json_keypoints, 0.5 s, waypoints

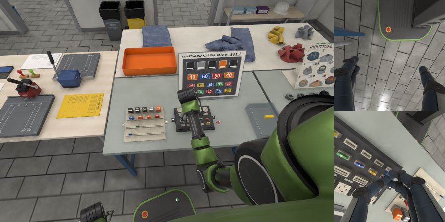R 487 -286 883, -10 19 -98, -44 87 22, 0, tips 0 -5 144, 12 8 147, -12 1 145. L 129 253 720, 4 2 -100, -99 11 -4, 126, tips 0 75 145, 12 -74 147, -12 -74 147. Base. Head -21 56. Camera 98 -25 1655, 52 -20 -83, -35 -94 0
{"right": {"points": [498.9, -309.0, 999.9, 491.1, -294.4, 880.6, 482.3, -276.9, 885.0], "thumb": [0.0, -5.4, 144.2], "index": [11.5, 7.6, 146.6], "middle": [-11.5, 0.7, 144.8]}, "left": {"points": [124.7, 250.6, 840.0, 56.8, 261.6, 717.5, 201.8, 245.1, 722.8], "thumb": [0.0, 75.2, 145.4], "index": [11.5, -74.1, 146.5], "middle": [-11.5, -74.1, 146.5]}, "base": [0.0, 0.0, 0.000], "head": [-0.360, 0.981]}

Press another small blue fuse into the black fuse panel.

{"right": {"points": [467.9, -406.2, 987.3, 457.5, -391.7, 868.2, 448.9, -374.2, 872.7], "thumb": [0.0, 6.1, 138.5], "index": [11.5, -5.6, 140.6], "middle": [-11.5, -7.4, 140.6]}, "left": {"points": [124.7, 250.6, 840.0, 56.7, 261.7, 717.5, 201.8, 245.1, 722.8]}, "head": [-0.362, 0.982]}
